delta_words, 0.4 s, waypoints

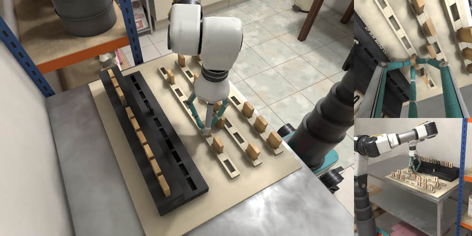R 54 573 377, -6 100 -4, 83 3 -56, 13, tips 0 -10 200, 15 9 200, -9 5 199. Base. Camera 1457, -4 81 58, 100 5 0

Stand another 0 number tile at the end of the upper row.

R left 1 up 15 away 1 close 13t500505500i499500500m507496500 B500500500
